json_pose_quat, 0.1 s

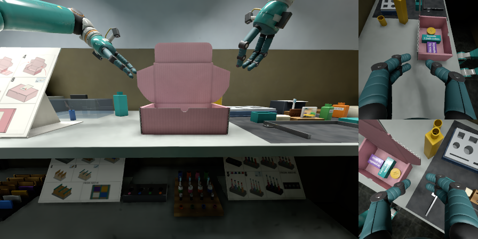R 606 -217 212, 38 28 -88, 54 -84 -3, 30, tips 0 -25 145, 12 23 146, -12 23 146. L 658 188 196, 1 -73 -69, -100 0 -1, 30, tips 0 24 146, 12 -23 147, -12 -23 147. Base. Head 0 12. Camera 182 0 111, 98 0 -20, 0 -100 0
{"right": {"position": [0.606, -0.217, 0.212], "rotation": [0.084, -0.931, -0.271, -0.231], "gripper": 0.030, "thumb": [0.000, -0.025, 0.145], "index": [0.012, 0.023, 0.146], "middle": [-0.012, 0.023, 0.146]}, "left": {"position": [0.658, 0.188, 0.196], "rotation": [0.277, 0.649, -0.650, 0.282], "gripper": 0.030, "thumb": [0.000, 0.024, 0.146], "index": [0.012, -0.023, 0.147], "middle": [-0.012, -0.023, 0.147]}, "base": [0.000, 0.000, 0.000], "head": [0.000, 0.205]}

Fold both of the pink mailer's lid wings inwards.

{"right": {"position": [0.620, -0.217, 0.214], "rotation": [0.119, -0.882, -0.393, -0.232], "gripper": 0.031, "index": [0.012, 0.024, 0.146]}, "left": {"middle": [-0.012, -0.023, 0.146]}, "head": [0.003, 0.205]}
